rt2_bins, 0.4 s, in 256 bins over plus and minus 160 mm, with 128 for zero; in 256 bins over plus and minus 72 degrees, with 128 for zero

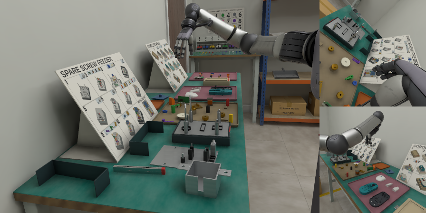R 311 -511 233, 0 0 -100, 82 57 0, 81, tips 13 -10 103, 18 89 104, 3 89 105, -11 90 102. Base. Camera 855 501 369, -35 -89 -30, -92 39 -6

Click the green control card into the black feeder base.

0 128 128 128 128 128 128 0 128 128 128 128 128 128 128 128 128 128 128 128 117 102 130
